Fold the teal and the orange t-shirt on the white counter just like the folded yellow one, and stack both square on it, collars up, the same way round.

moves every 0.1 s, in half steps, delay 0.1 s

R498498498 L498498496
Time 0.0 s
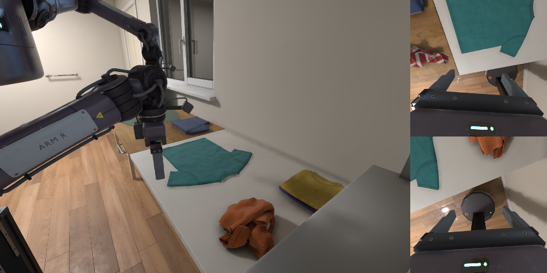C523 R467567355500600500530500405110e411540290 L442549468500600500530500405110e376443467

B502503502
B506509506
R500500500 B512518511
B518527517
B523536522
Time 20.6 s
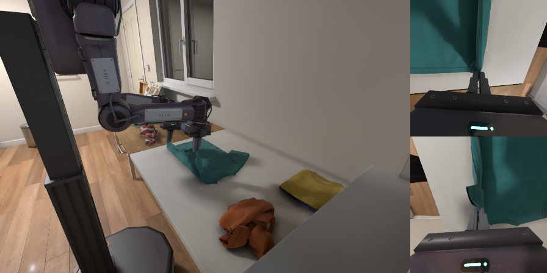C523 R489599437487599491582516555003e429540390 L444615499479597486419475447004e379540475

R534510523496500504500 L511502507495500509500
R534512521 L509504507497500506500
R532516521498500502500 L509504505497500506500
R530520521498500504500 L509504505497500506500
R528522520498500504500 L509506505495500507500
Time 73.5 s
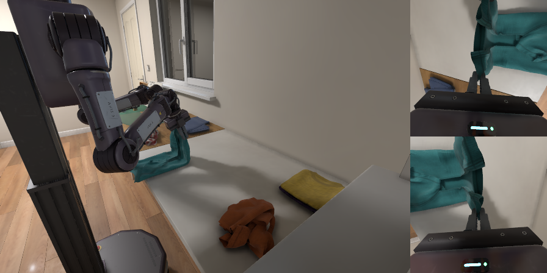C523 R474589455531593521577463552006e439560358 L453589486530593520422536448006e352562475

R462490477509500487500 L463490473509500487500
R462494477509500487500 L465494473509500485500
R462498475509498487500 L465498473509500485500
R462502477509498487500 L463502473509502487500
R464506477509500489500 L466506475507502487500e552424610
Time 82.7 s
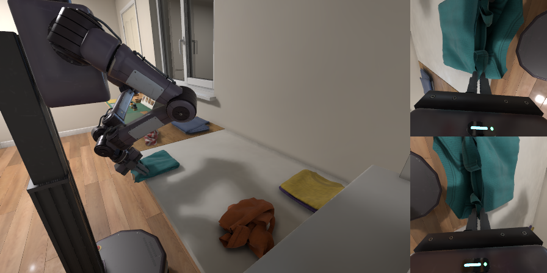C523 R431620427551579534566438543005e480533393 L411620458551579534435562456006e394536513

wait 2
R496500496494500505522 L498500496496500504523
R493500495491500511500 L495502494493500511500
R491500493491500513500 L493502493491502513500
R489500493491500513500 L489502491491502513500
R487502491491500513500 L487502491491500513500
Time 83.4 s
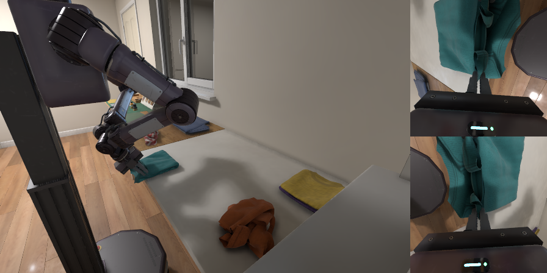C523 R430620427546584530570445546005e481534386 L410620457546583530431555454009e392535515

R483502487491500513500 L483500489491500513500
R479500486491500513500 L479500486491500513500
R476500484491500513500 L476502484491500515500
R476500484491500513500 L476502484491500515500
R476500484491500513500 L476500484491500513500
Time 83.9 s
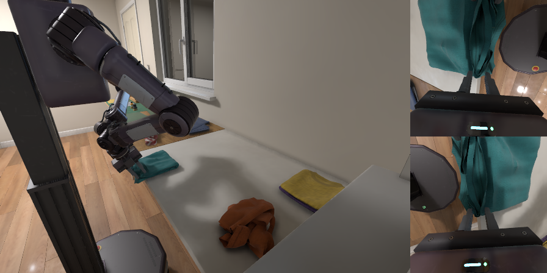C523 R425621424535591522576459551027e480538372 L405621454535591523424542450029e385536518

R478500484493500511500 L479498486491500511500
R480498484493500511500 L479496488493500511500
R480496484493500511500 L479496486493500511500
R480494484495500509500 L477494488493500509500
L485496493496500504500
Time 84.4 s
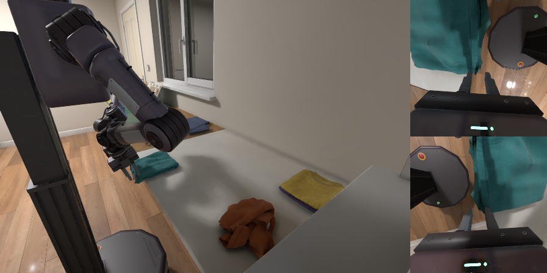C523 R420620419524596515580472553027e473542357 L399621450524596516420529447029e374540519

R496498496500500502500
L500500500
hold
hold
B498501499
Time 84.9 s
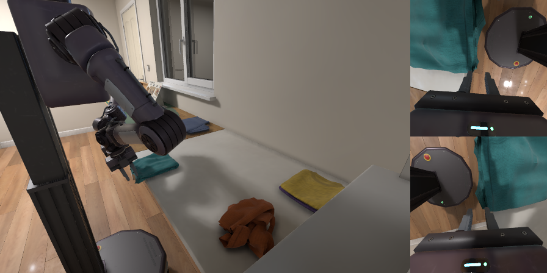C523 R419620418522597514580474553027e472542355 L398620449522597514420526447029e372540519

B490503495
B479506489
B466510483
B456513477
B448516473
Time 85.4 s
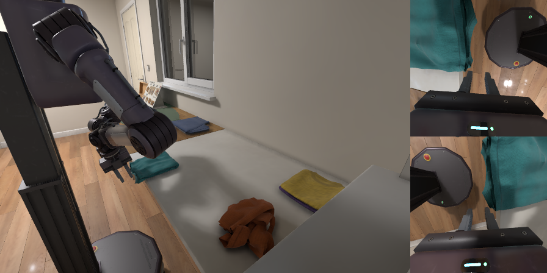C523 R411620415522597513582474551027e463542350 L392620446522597514418526449029e367540517

B443518470
B440519469
B441518469
B445517471
B451515474
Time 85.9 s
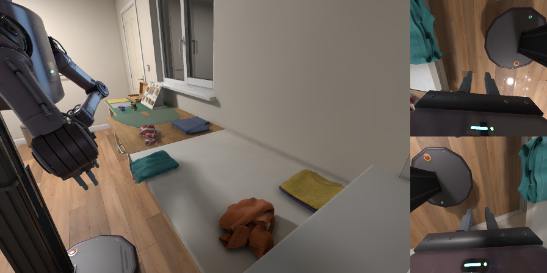C523 R379620402524597511587474541027e423542332 L363620435524597511413526459029e347540508

B460513478
B470509484
B482505490
hold
L506500499
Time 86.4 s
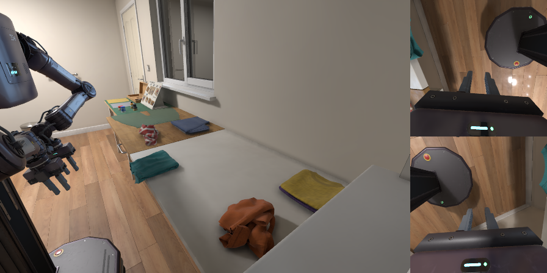C523 R358620396525596509590474535027e397542322 L344620431525596509410527465029e335540505

hold
hold
hold
hold
hold
